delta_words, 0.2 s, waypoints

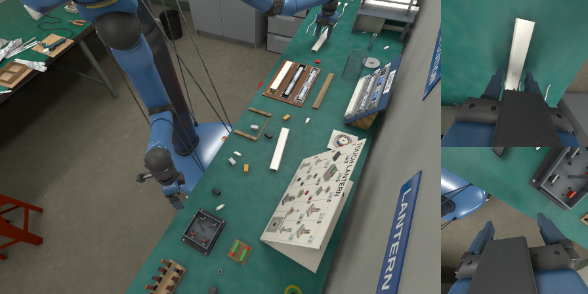R -256 840 362, 1 100 -5, 22 -5 -98, 94. L 444 870 1235, 1 100 0, -82 0 58, 48. Base. Camera 908, -10 83 55, 99 12 0

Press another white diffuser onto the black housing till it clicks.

R right 0 L right 2 down 5 away 2 tipaway 0 B500500500
